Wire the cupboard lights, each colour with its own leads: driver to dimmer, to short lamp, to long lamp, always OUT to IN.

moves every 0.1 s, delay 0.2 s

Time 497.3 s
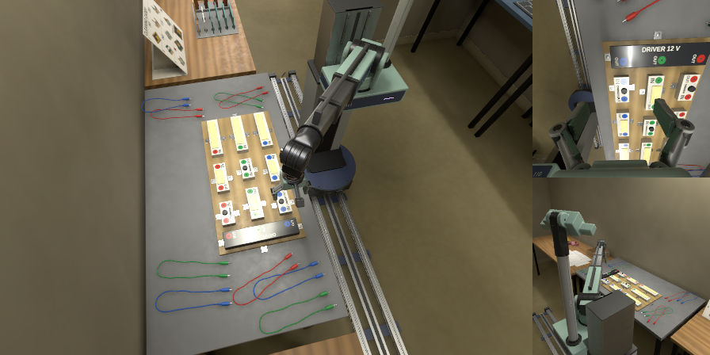C558 R518720372500600500402500479096e530668393

hold
R500497500
R500490500e500490500
R500481500e500481500
R500472500e500472500
R500468500e500469499
R500469500e500469500
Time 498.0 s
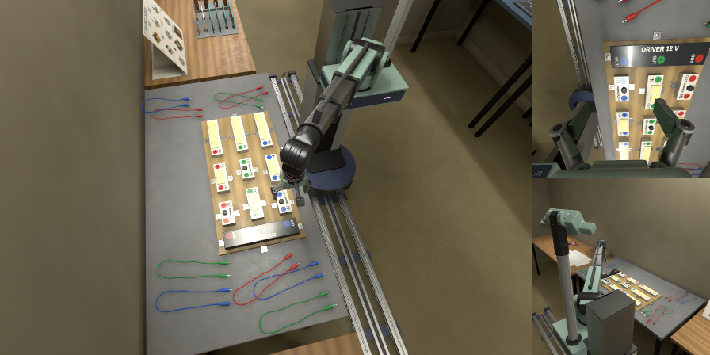C558 R518716372500600500402500479096e530663393

R500474500e500474500
R500484500e501483500
hold
hold
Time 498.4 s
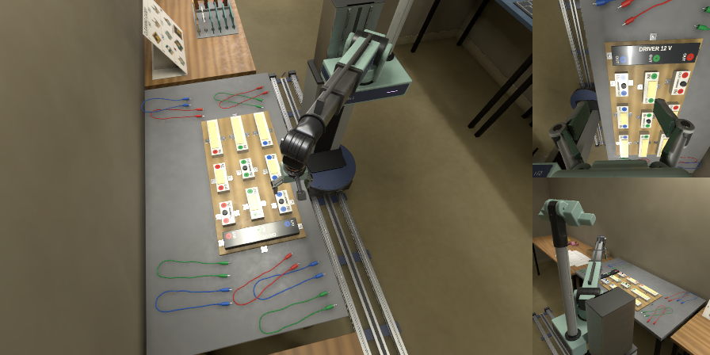C558 R518707372500600500402500479096e530654393

hold
hold
R500499495502503499460
R500500489504508499460
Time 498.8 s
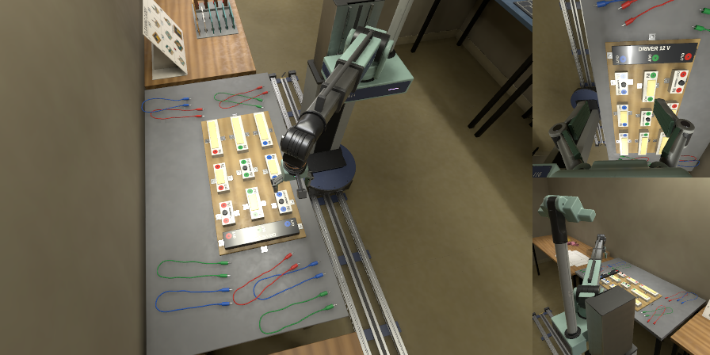C558 R518706372500600500402500479096e530654393

R500508479507514497460
R499518472509518497461
R499527468511521496500
R499532467511522496500
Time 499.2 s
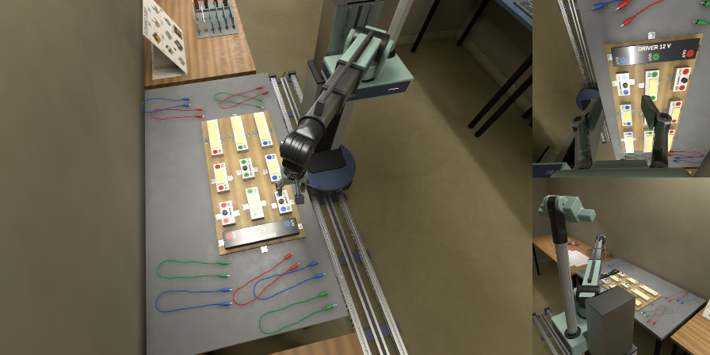C558 R518707367503600506400503491049e528655385

R499534468511523496500
R499536469511523495500
R499536469512523495500
R499537470512523495500
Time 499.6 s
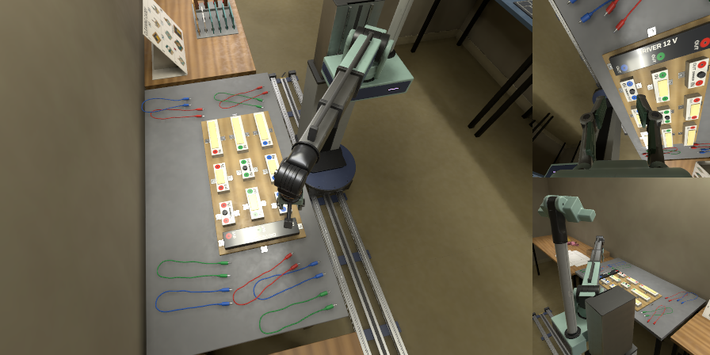C558 R518719356511598517402508519049e523665370

R499537470512523496500
R499538471512524496500
R499538471512524496500
R499538471511524496500
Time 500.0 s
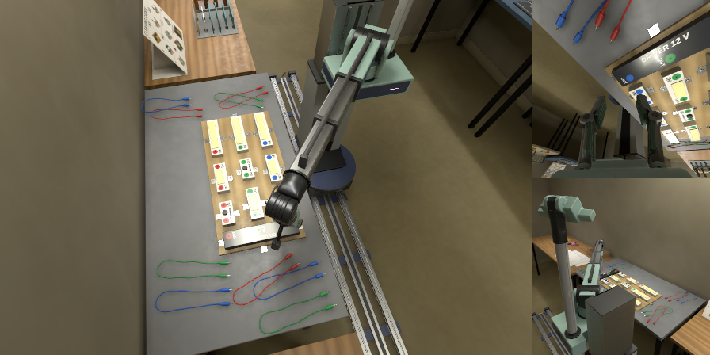C558 R517729347520595525409509541049e517676355

R498539472511523496500
R498539473511523496500
R499540474511523495500
R499539475511523495500
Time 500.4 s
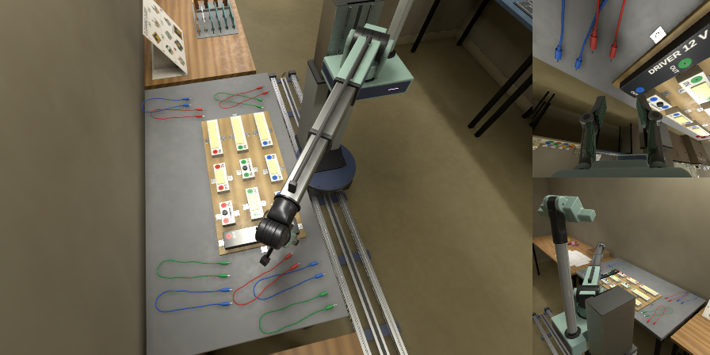C558 R516743338533590530425505566049e510690344

R499535480510520496500
R499528485508516497500
R500518491
hold
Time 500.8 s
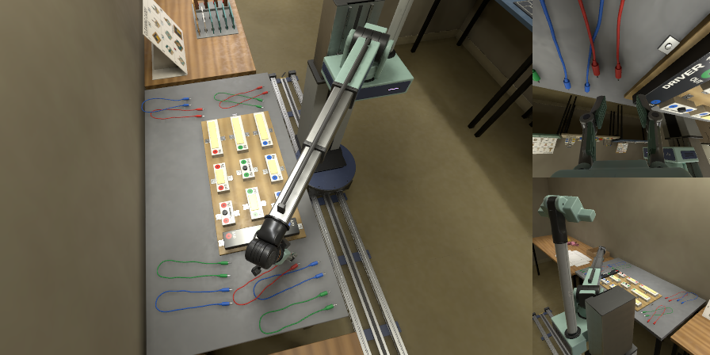C558 R516754331543585531441501580049e504702336

R500503499501502500500
hold
hold
hold
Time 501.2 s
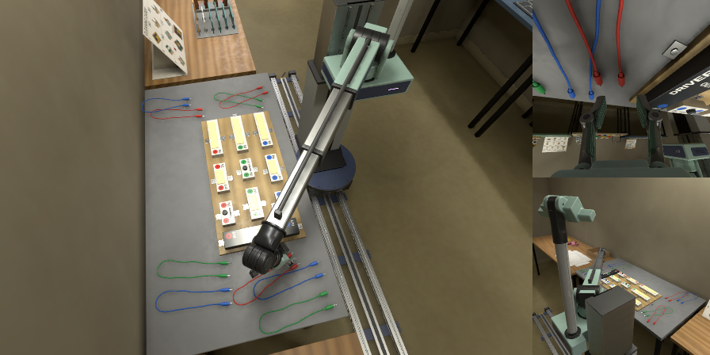C558 R516755331544584531443500582049e503705335

R500514500501499498478
R500526500502499496500
R499531500503499496500
R499525499
R500514500501500498500
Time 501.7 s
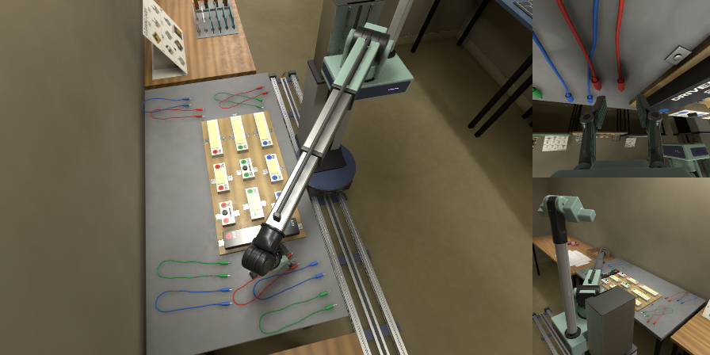C558 R516761331547582533442500582034e501711334

hold
hold
hold
hold
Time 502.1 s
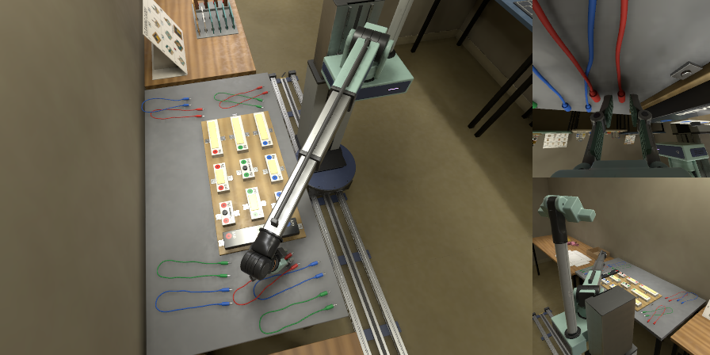C558 R516764331548581534442500582027e501715333

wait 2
R500501500
R500502500
R500503500
R500503500
R500504500
R500504500
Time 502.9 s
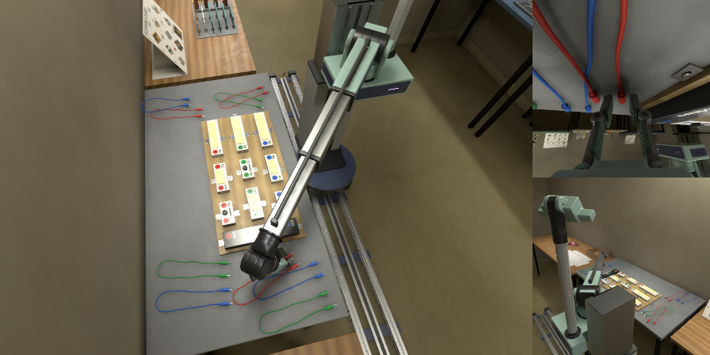C558 R516765331548581534442500582027e501716333

R500504499
R499504499
R499504499
R500500500
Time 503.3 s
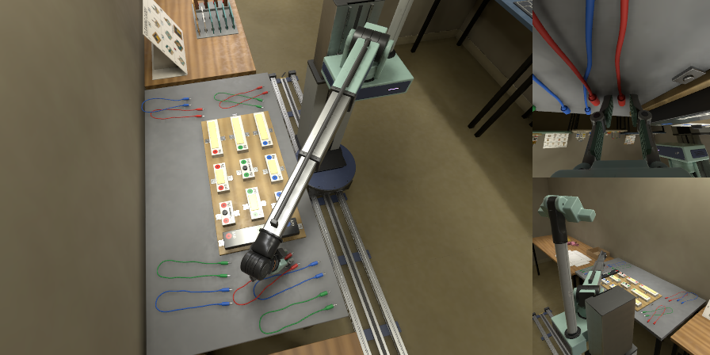C558 R516766331548581534442500582027e501717333

hold
hold
hold
hold
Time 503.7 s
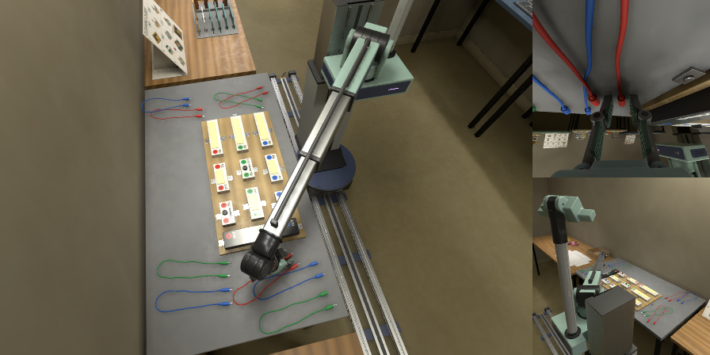C558 R516766331548581534442500582027e501716333

hold
R500500500500500500473
hold
R499501500
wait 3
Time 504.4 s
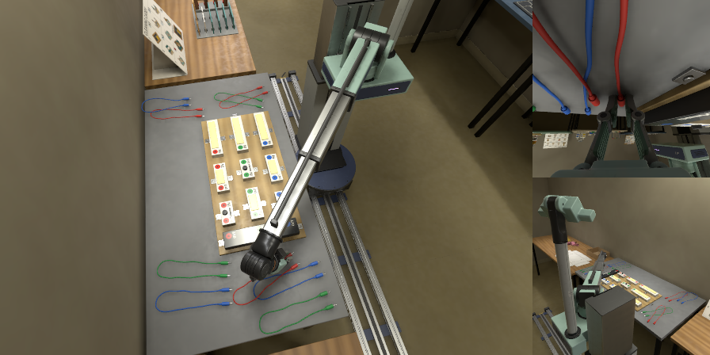C558 R516766331548581534442500582012e501716333

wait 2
R499496500499501504500
R496490501499503508500
R491483504497506514500
R486478506496508518500
R481477508495510521500
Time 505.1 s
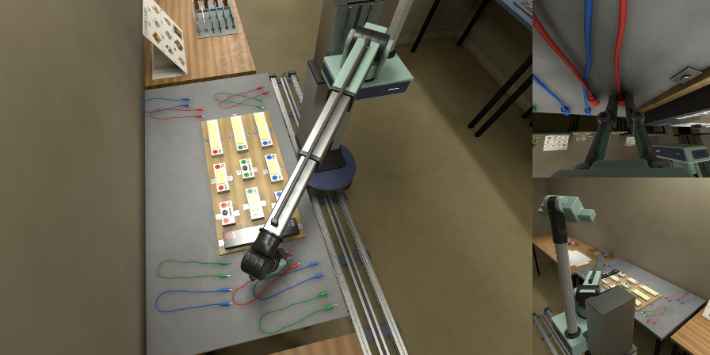C558 R515765331545583533444498583012e502713335

R478478509495510523500
R475479510495510524500
R474481510495510524500
R474482510495510524500
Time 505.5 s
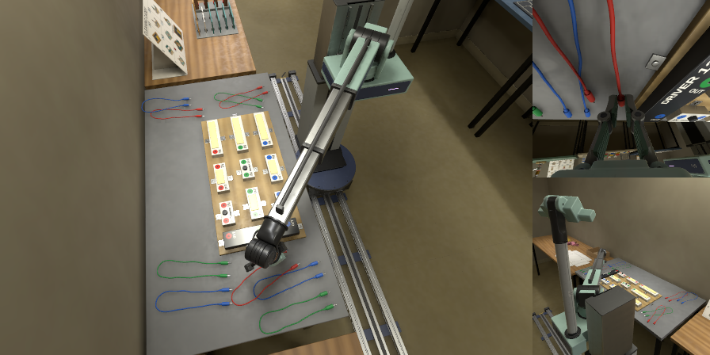C558 R510758333528593525454491588012e506702342

R473483510495510524500
R473484510495510524500
R473485510495510523500
R472486510495511523500
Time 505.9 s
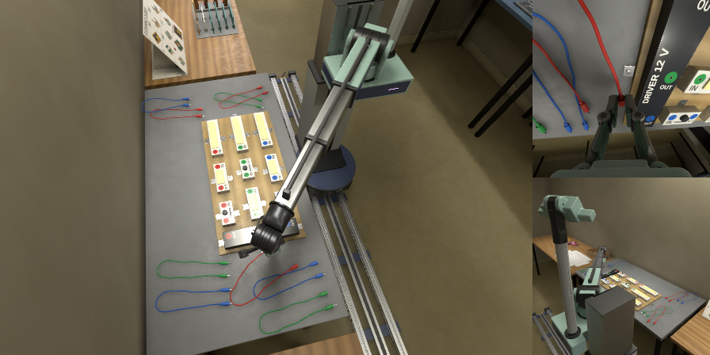C558 R501752337506598518467485593012e510694349

R472487510495511523500
R471488510495510524500
R472489511495510524500
R471490511495510524500
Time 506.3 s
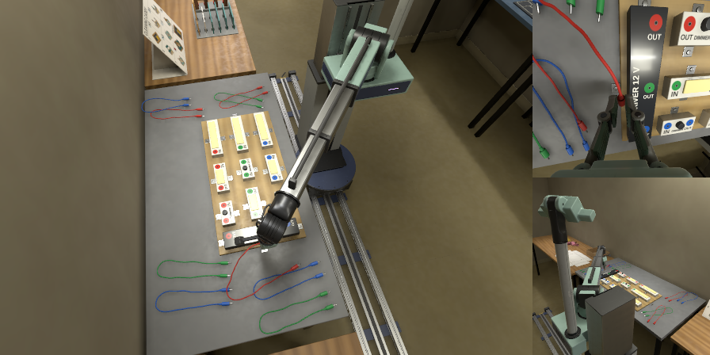C558 R493748340483598514482483597012e514691355

R471491511495510524500
R470492510495510524500
R470494510495510524500
R470496510495510524500
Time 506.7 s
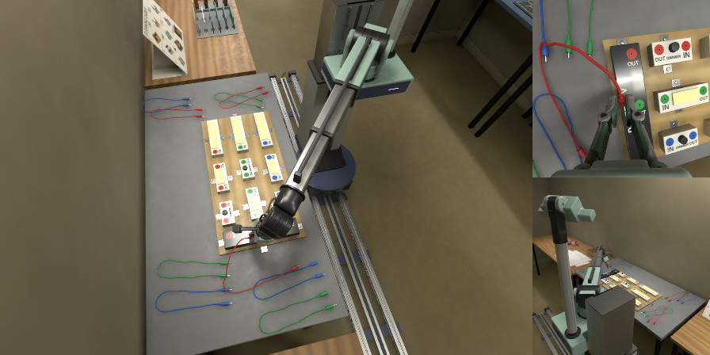C558 R482744344458590513499486599012e518692359

R470499511495510524500
R471504510495510524500
R473510510495510523500
R479514507496509520500
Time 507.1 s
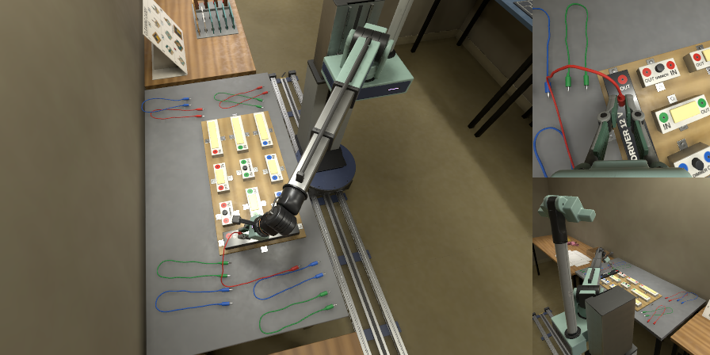C558 R474744347440579514511491599012e520698361

R486515504496507516500
R488513501498505511500
R487510500
R489507500
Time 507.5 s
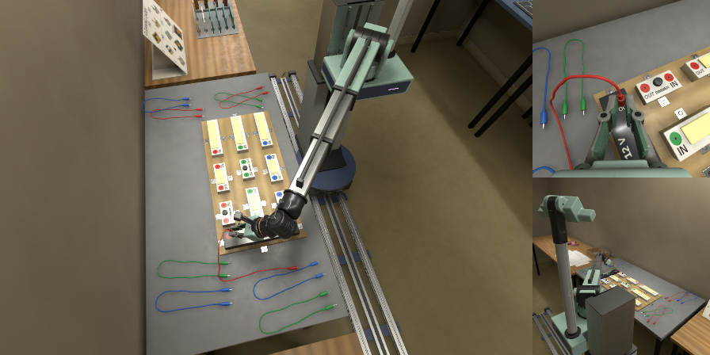C558 R468748349426565517522499598012e521709361

hold
R497501500
hold
hold
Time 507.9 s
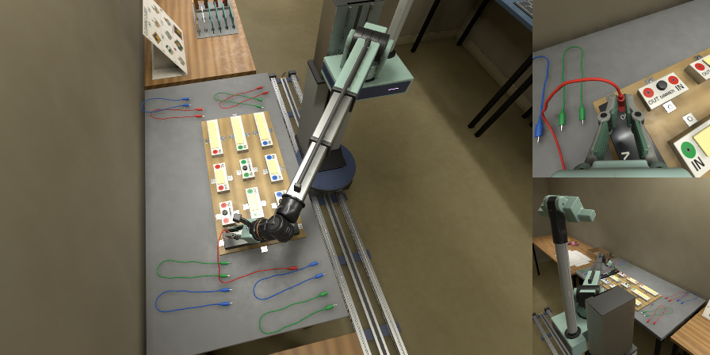C558 R465750349424562519523500597012e519711361

R500502500
R500505500
R500507500
R500507500
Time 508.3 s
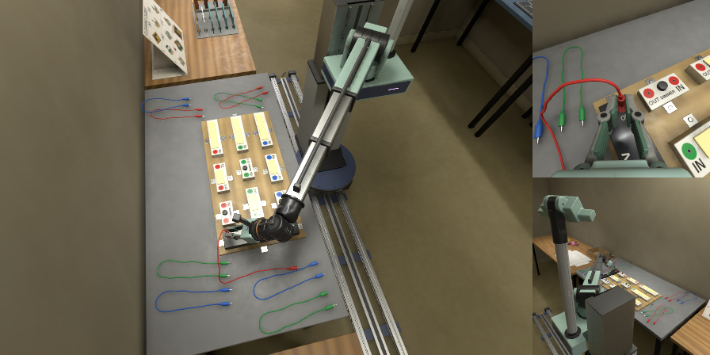C558 R465750349424562518523500597012e519711361

R500506500
R500505500
R500504500
hold
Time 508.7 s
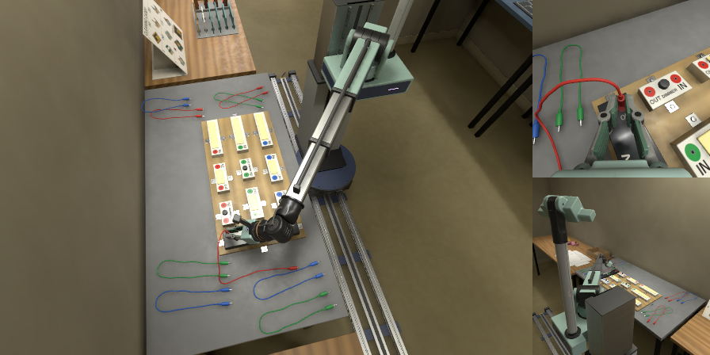C558 R465752349424562518523500597012e519713361

hold
hold
R500505500
R500508500
R500511500
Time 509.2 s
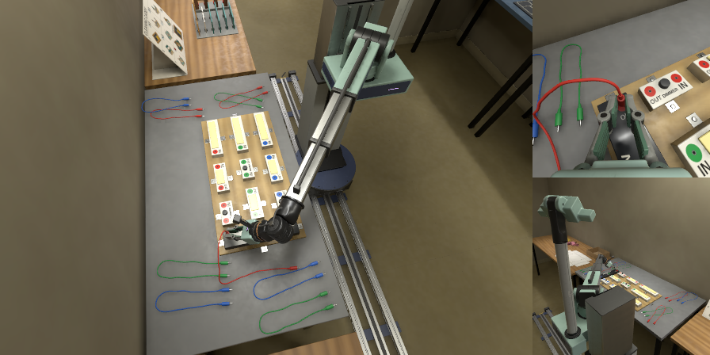C558 R465753349424562518523500597012e519714361

R500513500
R500513500
R500515500
R499515499500500498500
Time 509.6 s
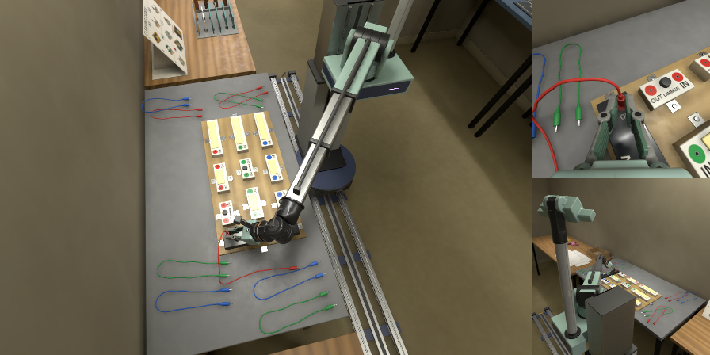C558 R465754349423561518523500597012e520716361

R499516499
hold
hold
hold
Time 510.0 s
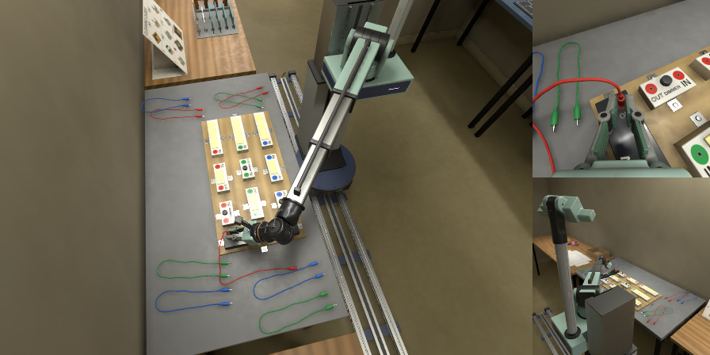C558 R465756349423561518523500597012e520717360

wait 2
R498504499
R498499499
R498498499
hold
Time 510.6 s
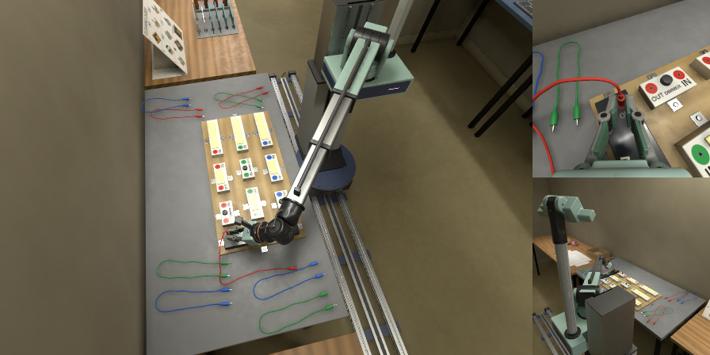C558 R465756349423561519523500597012e520717360

hold
R500500500500500500500
hold
hold
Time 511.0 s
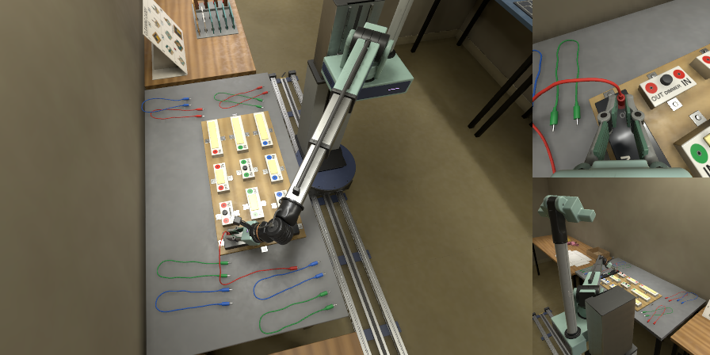C558 R465756349425563519524499597012e519716361

hold
R500500500500500500510
R500500500500500500508
hold
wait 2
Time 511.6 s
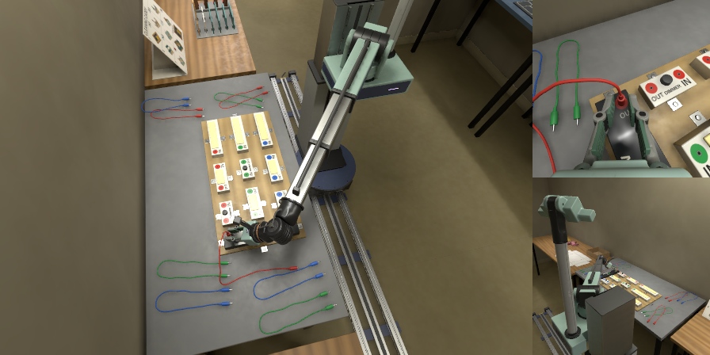C558 R465756349425563519524499597020e519716360

R505494499
R511487497499499500500
R517482495499498496500
R519483493499498490500
R522486491499497483500
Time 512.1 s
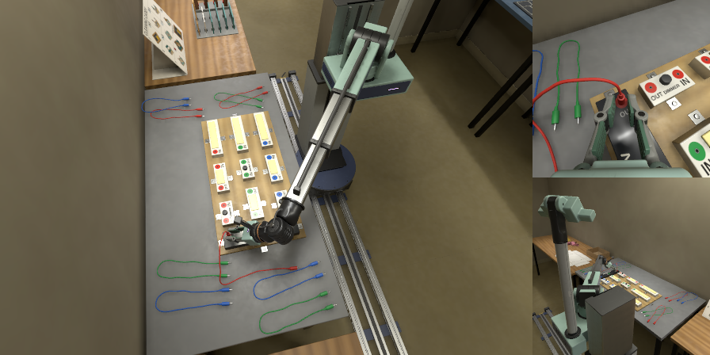C558 R467753349425564518523500597020e521713360

R525489489500496478529
R528492488500496475500
R530493486499496473500
R530495485499496473500
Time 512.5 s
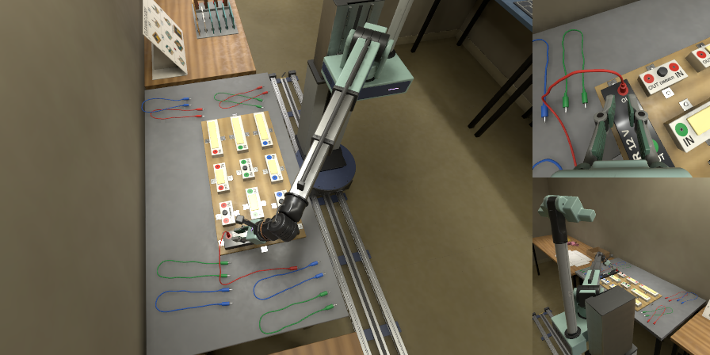C558 R474749346436575515520497598021e521703359

R530496485499495472500
R530498485499495473500
R530499484499495473500
R530500484499496473500
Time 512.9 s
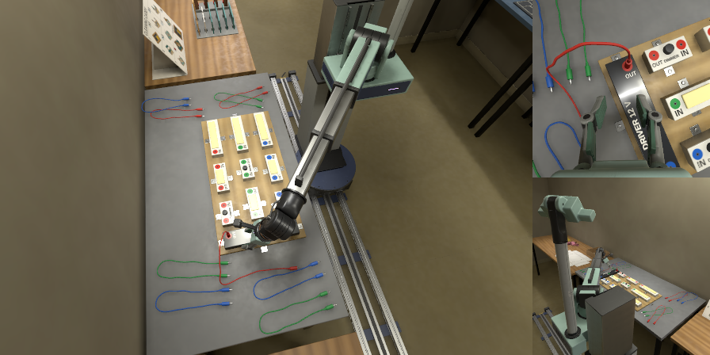C558 R484748341463592511513493599049e517694356

R530500484499496473500
R530502484499496472500
R529502484499495472500
R529503484499495473500
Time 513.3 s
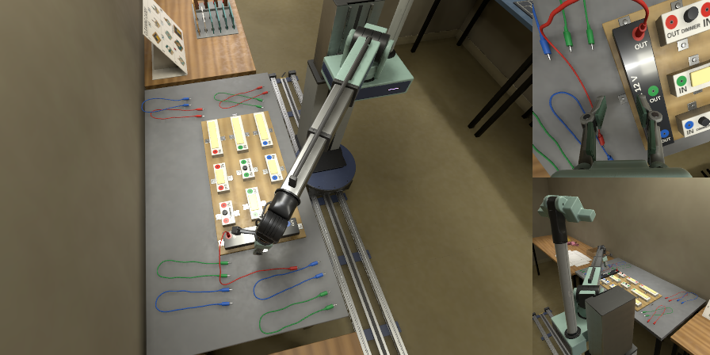C558 R492748336487599509507492599049e511691353

R529503484499495473500
R529504484499496473500
R529505484499496473500
R529506484499496473500
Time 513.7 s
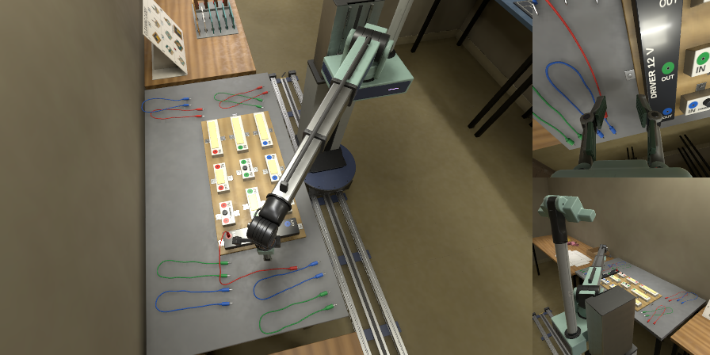C558 R501749331515599508499492600049e504692348

R529507484499495473500
R529507484499495472500
R528509484499495473500
R525511485499496474500
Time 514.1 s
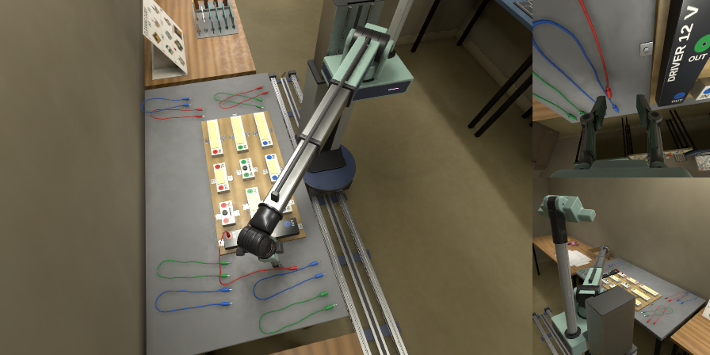C558 R511751325545589508492495600049e498699342

R521512487499497477500
R515510491500498483500
hold
R504503498500499496500
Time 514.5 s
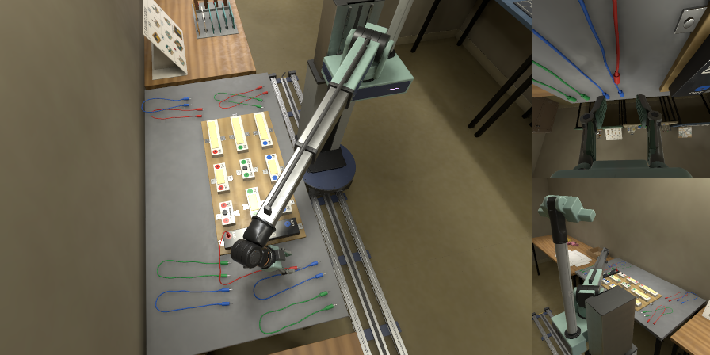C558 R518754321564576509487499599049e494709337

R501501500
hold
hold
R500506500500501500472
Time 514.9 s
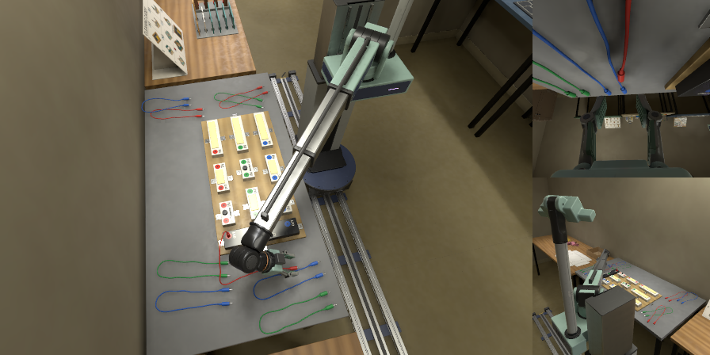C558 R519755320569572510486500599049e493711336

R500512500500503500500
R500518501500504500500
R500520501500504500500
R500520501500503500500
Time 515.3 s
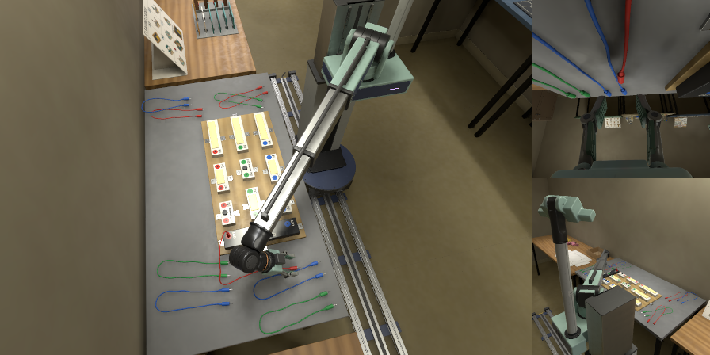C558 R519757320569572508488500599033e493714337

R500518500
R500514500
R500510500
hold
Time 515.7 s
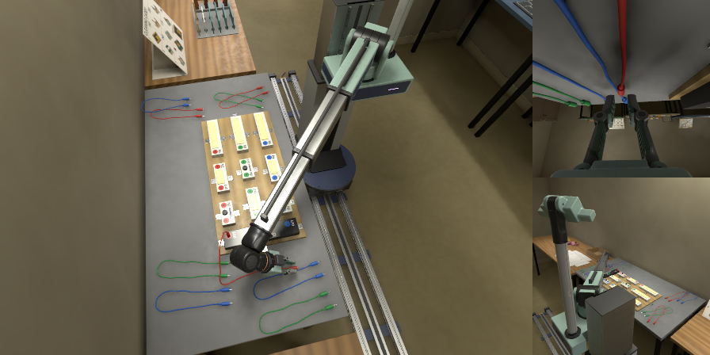C558 R519763321569572506491500600021e493719338

hold
hold
R500500500500500500479
hold
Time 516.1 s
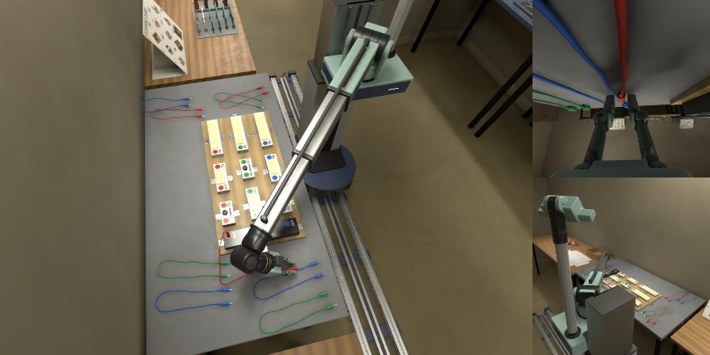C558 R519765321569572506491500600021e493720338

R500500500
hold
hold
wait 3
R500500502
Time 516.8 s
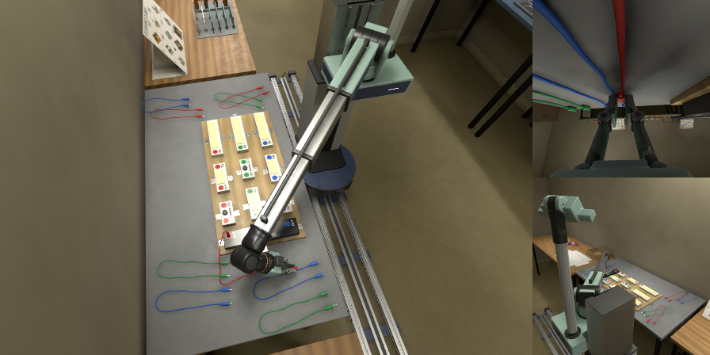C558 R519765321569572506491500600012e493720338

R500499506
R499499510
R499500512
R499500511500500500510
R499501507500500500509
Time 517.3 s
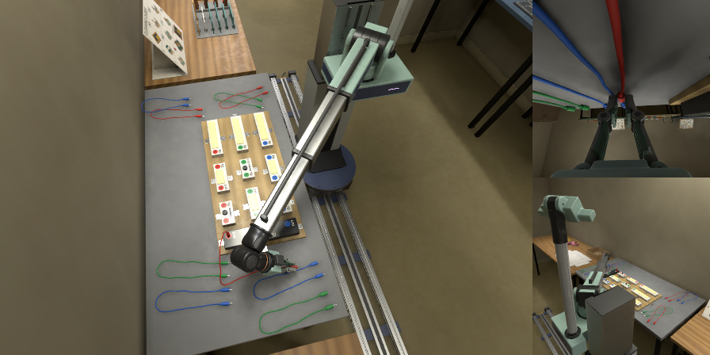C558 R519765323569572506491500600012e493720341

hold
R500500501
hold
hold
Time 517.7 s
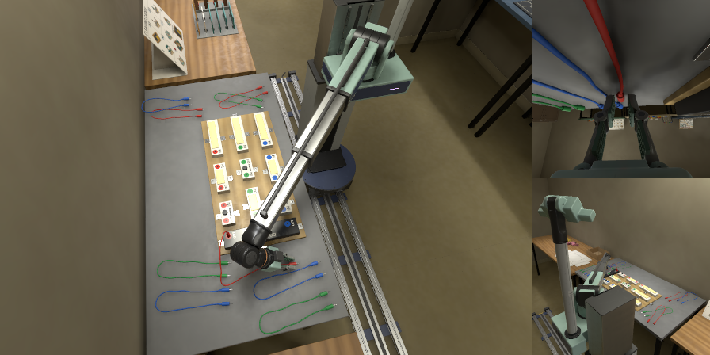C558 R519765325569572506491500600021e493720342

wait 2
R500501499500499500497
R500502499500498500500
R500504499
R500505499
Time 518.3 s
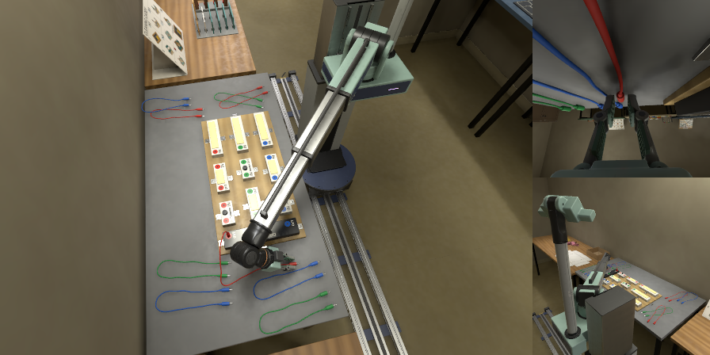C558 R519765325569572507490500600018e493720342

hold
hold
R500501500500500500491
R500501500500500500491
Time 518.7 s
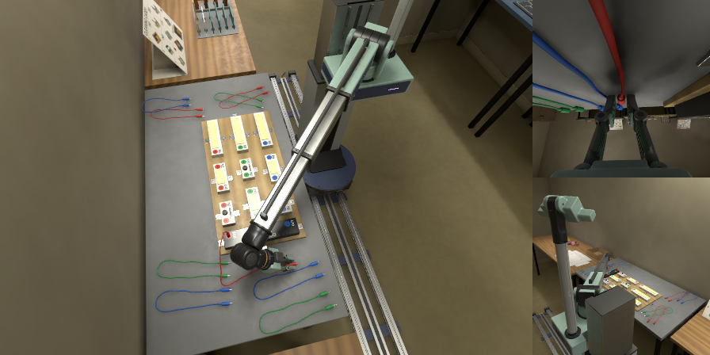C558 R519766325569572507489500599015e493721341

R500501500500500500494
R500501500500500500494
R500501500500500500494
hold
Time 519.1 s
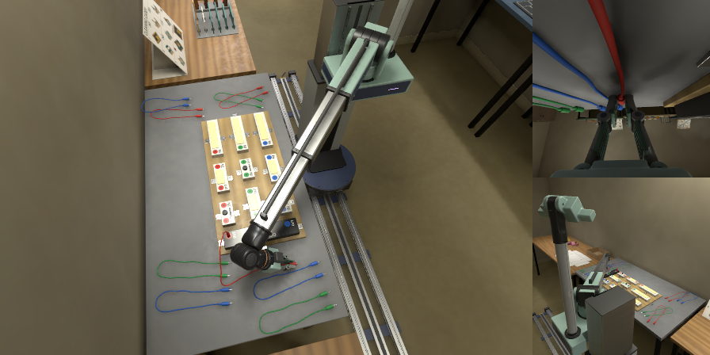C558 R519766324569572507489500599012e493721341

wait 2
R491493500500500504500
R480485501499500508500
R462475503498499514500
R448469506496499518500
R437466507496499522500
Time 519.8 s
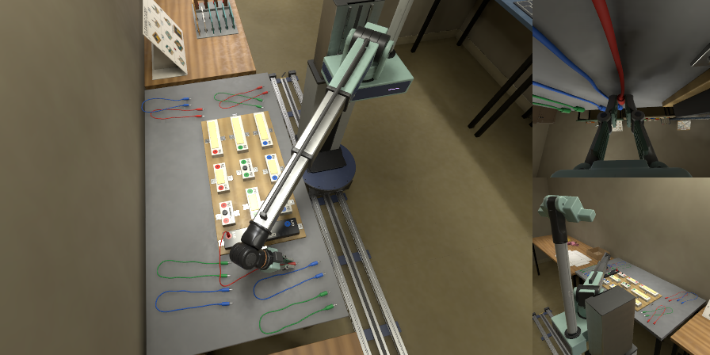C558 R514763325564576507489500599012e491716342

R431466509496499523500
R429466511496499524500
R428467513496499524500
R428467516496498525500
